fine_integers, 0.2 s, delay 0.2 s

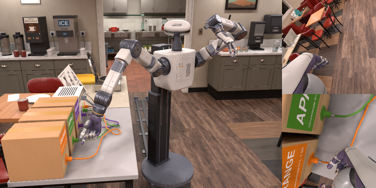R 246 -858 144, 32 -80 -51, -47 33 -82, 22, tips 15 21 125, 15 73 126, 6 44 73, -10 41 63, -21 39 58. L 397 51 473, 0 0 -100, -100 0 0, 96, tips 15 12 123, 21 -106 124, 4 -106 125, -13 -107 122, -28 -104 102. Base. Camera 1227 -1285 739, -73 59 -33, 63 78 0
24600,-85767,14404,-9270,25416,-15422,2244,1489,2111,12455,1511,7336,12574,592,4373,7346,-985,4081,6330,-2141,3859,5785,39679,5131,47317,-22214,22210,14,9600,1504,1198,12309,2111,-10566,12423,396,-10620,12530,-1255,-10690,12154,-2816,-10437,10222,0,0,0

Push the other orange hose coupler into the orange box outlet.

28127,-83022,20650,-9268,25440,-15392,2201,1521,2090,12418,1502,7275,12573,594,4372,7418,-985,4084,6525,-2141,3900,5918,39659,5147,47334,-22214,22214,1,9600,1503,1197,12309,2112,-10564,12424,396,-10618,12530,-1257,-10691,12154,-2817,-10436,10223,2,1,-1
